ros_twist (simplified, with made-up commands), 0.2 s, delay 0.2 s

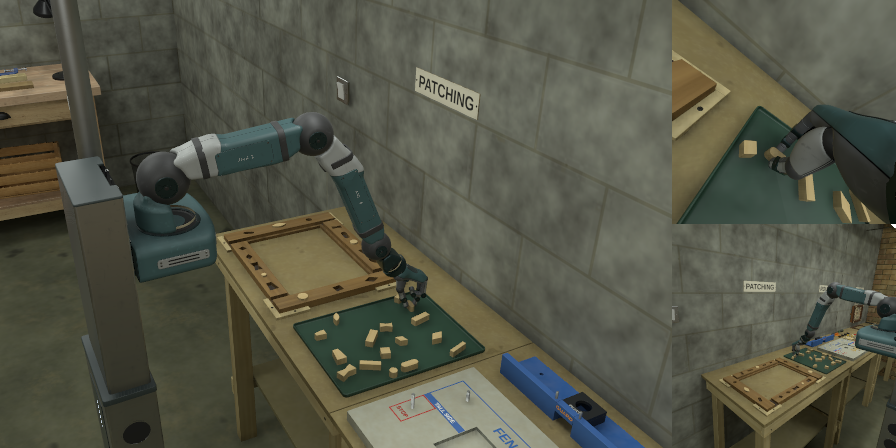R 670 -84 26, 0 1 -100, 98 -18 0, 3, tips 15 34 125, 16 59 126, 6 44 69. Base. Camera -255 -1377 1073, 42 78 -46, 88 -47 0

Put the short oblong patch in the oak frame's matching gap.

twist: {linear: {x: 0.002, y: 0.006, z: -0.004}, angular: {x: -0.35, y: -0.03, z: 0.56}}
gripper: {position: 0.000}
thumb: {thumb_x: 0.000, thumb_y: 0.000, thumb_z: 0.000}
index: {index_x: 0.000, index_y: 0.000, index_z: 0.000}
middle: {middle_x: 0.000, middle_y: 0.000, middle_z: 0.000}
cmd_vel: {linear: {x: 0.000, y: 0.000}, angular: {z: 0.00}}
